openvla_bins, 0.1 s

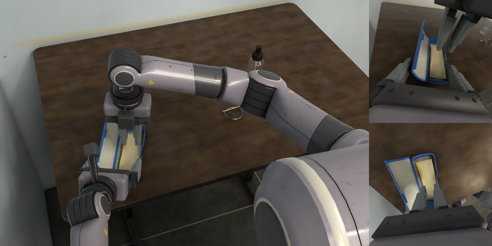R -124 34 950, -3 68 73, 100 4 1, 19. L -157 95 934, 7 -30 95, 100 6 -5, 92. Camera 790, 3 -68 -73

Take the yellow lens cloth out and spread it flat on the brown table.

126 134 134 128 129 129 53 128 128 128 128 128 128 249
